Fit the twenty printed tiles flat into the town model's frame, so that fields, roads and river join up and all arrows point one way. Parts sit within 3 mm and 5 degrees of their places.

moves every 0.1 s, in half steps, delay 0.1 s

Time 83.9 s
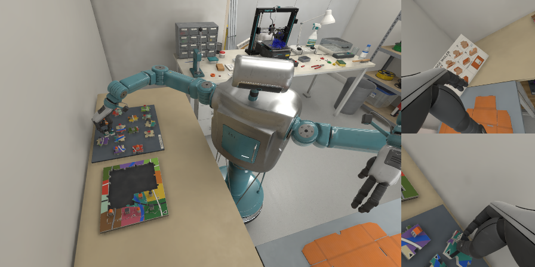C543 R394670427499600500414499450004t515533625i516558626m507544564e447631503 L613612323500600500558500581096t515512623i521394624m504394625e678611366

R557500388500510500500
R559502389500510500500e469506406
R559500389500510500500e475502400
R557498388500510500500e481502392
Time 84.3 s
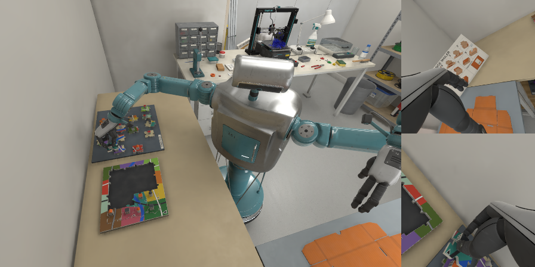C543 R406670403499600500410499456004t515533625i516558626m507544564e440632483 L613612323500600500558500581096t515512623i521394624m504394625e678611366

R557500388500510500500
R559500389500508500500
R558500390500508500500
R557500388500510500500
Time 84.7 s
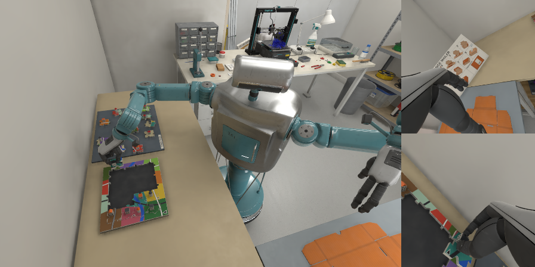C543 R417670382499600500408499462004t515533625i516558626m507544564e439633464 L613612323500600500558500581096t515512623i521394624m504394625e678611366

R558506390500510500500e530496383
R557512392499510502500e540494386
R547524412499508502500
R534546439499506502500
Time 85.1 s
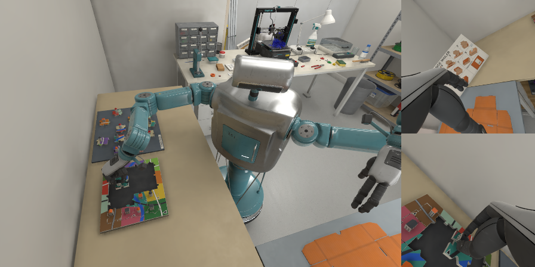C543 R429671359499600501405499469004t515533625i516558626m507544564e445633439 L613612323500600500558500581096t515512623i521394624m504394625e678611366

R516554468
R506548488
R501534498
hold
